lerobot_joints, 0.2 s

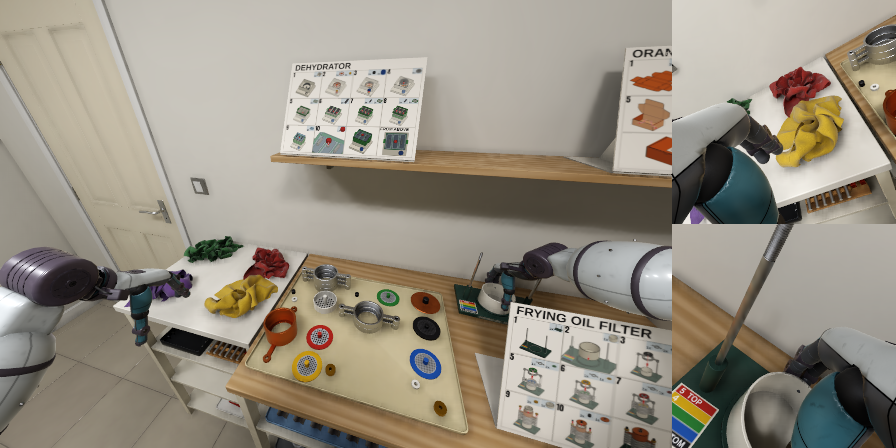R joints 103 45 -120 68 86 -35 30, 868 -405 72, -8 -1 -100, 100 2 -8, 96, tips 22 1 154, 33 118 155, 9 117 154. L joints -9 46 43 131 53 -91 15, 419 551 211, 0 0 -100, -98 -18 0, 119, tips 21 14 152, 30 -130 154, 6 -130 154. Torso joints 555. Base. Camera 136 22 683, 86 22 -47, 25 -97 0
{"right_j1.pos": 102.7, "right_j2.pos": 44.7, "right_j3.pos": -120.5, "right_j4.pos": 67.5, "right_j5.pos": 85.7, "right_j6.pos": -34.6, "right_j7.pos": 30.3, "right_grip.pos": 81, "right_thumb_x.pos": 21.6, "right_thumb_y.pos": 1.4, "right_thumb_z.pos": 153.8, "right_index_x.pos": 33.5, "right_index_y.pos": 118.1, "right_index_z.pos": 154.7, "right_middle_x.pos": 9.1, "right_middle_y.pos": 117.4, "right_middle_z.pos": 154.2, "left_j1.pos": -9.2, "left_j2.pos": 45.9, "left_j3.pos": 43.0, "left_j4.pos": 131.3, "left_j5.pos": 53.0, "left_j6.pos": -91.2, "left_j7.pos": 14.7, "left_grip.pos": 100, "left_thumb_x.pos": 21.4, "left_thumb_y.pos": 13.5, "left_thumb_z.pos": 151.9, "left_index_x.pos": 29.9, "left_index_y.pos": -129.6, "left_index_z.pos": 153.6, "left_middle_x.pos": 5.8, "left_middle_y.pos": -130.1, "left_middle_z.pos": 154.5, "t1.pos": 554.8, "forward.pos": 0.0, "left.pos": 0.0, "turn_left.pos": 0.0}

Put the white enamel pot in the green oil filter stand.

{"right_j1.pos": 103.1, "right_j2.pos": 45.4, "right_j3.pos": -120.7, "right_j4.pos": 68.9, "right_j5.pos": 84.9, "right_j6.pos": -34.8, "right_j7.pos": 31.1, "right_grip.pos": 68, "right_thumb_x.pos": 22.3, "right_thumb_y.pos": 25.1, "right_thumb_z.pos": 154.4, "right_index_x.pos": 32.5, "right_index_y.pos": 103.9, "right_index_z.pos": 156.0, "right_middle_x.pos": 9.1, "right_middle_y.pos": 101.3, "right_middle_z.pos": 153.4, "left_j1.pos": -9.3, "left_j2.pos": 45.9, "left_j3.pos": 43.3, "left_j4.pos": 131.4, "left_j5.pos": 53.1, "left_j6.pos": -91.2, "left_j7.pos": 14.6, "left_grip.pos": 100, "left_thumb_x.pos": 21.4, "left_thumb_y.pos": 13.5, "left_thumb_z.pos": 151.9, "left_index_x.pos": 29.9, "left_index_y.pos": -129.6, "left_index_z.pos": 153.6, "left_middle_x.pos": 5.8, "left_middle_y.pos": -130.1, "left_middle_z.pos": 154.5, "t1.pos": 554.5, "forward.pos": -0.2, "left.pos": -0.1, "turn_left.pos": 0.0}
